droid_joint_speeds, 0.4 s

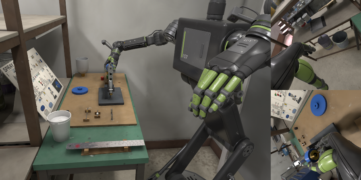R joints 127 114 -137 83 -41 74 -134, 319 -471 176, 23 97 1, 51 -11 -86, 26, tips 16 19 125, 14 74 126, 7 44 69, -10 42 62, -22 41 56. L joints 53 111 -31 130 98 -67 30, 332 385 352, 0 0 -100, -100 0 0, 96, tips 15 12 123, 21 -106 124, 4 -106 125, -13 -107 122, -28 -104 102. Torso joints 454. Base. Camera 637 653 534, -37 -84 -40, -92 39 4

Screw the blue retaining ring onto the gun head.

[0.00, 0.00, 0.00, 0.00, 0.00, 0.00, 0.00, 0.79, -0.055, 0.016, -0.001, 0.050, -0.017, -0.001, 0.000, 0.000, 0.000, 0.000, 0.000, 0.000, 0.000, 0.000, 0.000, 0.00, 0.00, 0.00, 0.00, 0.00, 0.00, 0.00, 0.00, 0.000, 0.000, 0.000, 0.000, 0.000, 0.000, 0.000, 0.000, 0.000, 0.000, 0.000, 0.000, 0.000, 0.000, 0.000, 0.000, 0.000, 0.000, 0.000]
